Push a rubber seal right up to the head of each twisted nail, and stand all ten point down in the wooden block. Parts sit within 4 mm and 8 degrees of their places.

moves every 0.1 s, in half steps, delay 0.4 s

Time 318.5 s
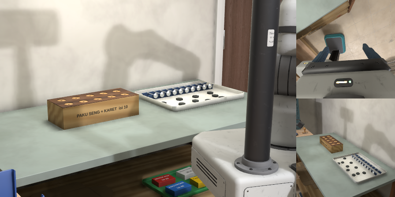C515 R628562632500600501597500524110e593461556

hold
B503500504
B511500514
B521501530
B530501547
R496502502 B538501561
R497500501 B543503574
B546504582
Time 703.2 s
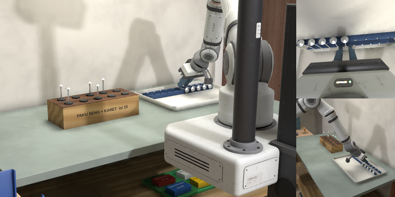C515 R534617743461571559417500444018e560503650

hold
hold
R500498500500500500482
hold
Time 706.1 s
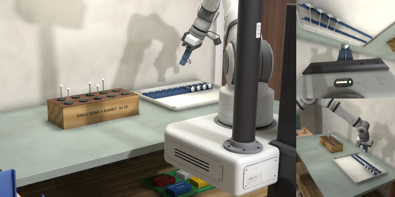C515 R533590739462591516464502407002e559496645

R469486466499466481500
R468490463501468482500
R470496462502468482500
R470500464502468482500
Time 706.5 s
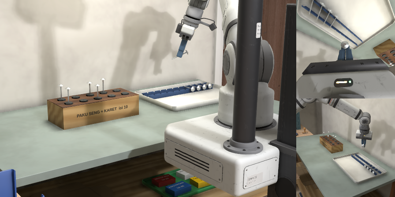C515 R529583733473596504488501401002e554494643

R469500466501468482500
R469500466501468480500
R469500466503468480500
R468498465506468483500
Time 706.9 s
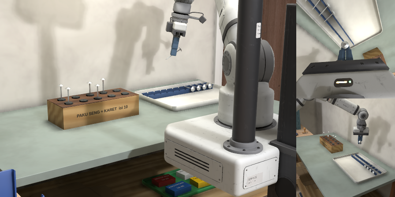C515 R522581725486599500513502401002e547490639

R468498465508468484500
R469500467510468484500
R469500469510468484500
R469500469510468484500
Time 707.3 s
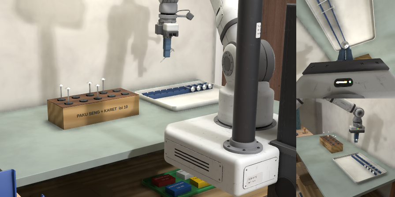C515 R515581718501600501536500407002e540487634

R467498469510468484500
R467498467512468486500
R467498469512468486500
R467498469513468489500
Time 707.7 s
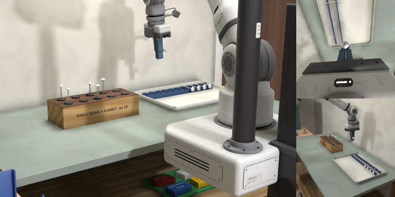C515 R508581711512599510558501418002e535483627

R464498470515468489500
R465498468517468490500
R464498470517466492500
R464498470517466492500
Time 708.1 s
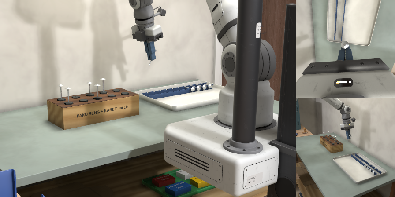C515 R501581704519596522576500435002e531479620

R462496470517468492500
R460498469517468492500
R460498469518468494500
R462498470517468498500
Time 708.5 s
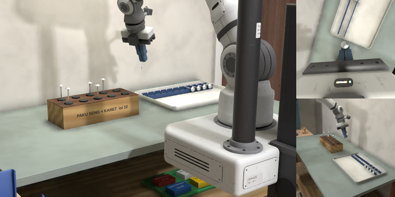C515 R493581697518591538590501456002e528475612

R462496470518468501500
R460496469518468501500
R458498469519468499500
R460500469519468499500
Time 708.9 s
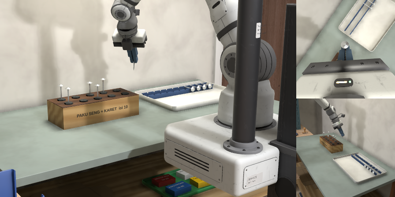C515 R484581691511584554598500479002e527473605

R462508470518468501500
R472534479512478501500
R484562488
R493566496
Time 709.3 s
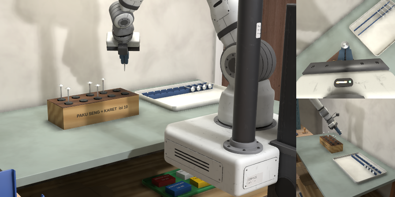C515 R476580684497575566600501503002e526471600

R498550500
R500526498
R502510500
hold
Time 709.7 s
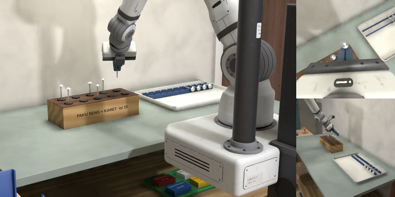C515 R471589680489570570599501515002e520475603

hold
R500498502500500498500
R500502502
R498508501
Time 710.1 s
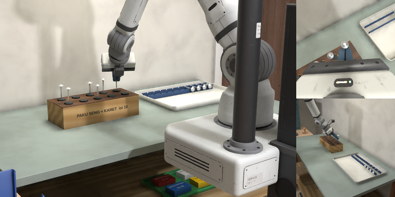C515 R471594680489570570599501515002e518477604

R500512502
R500512500
R500512500
R500514500
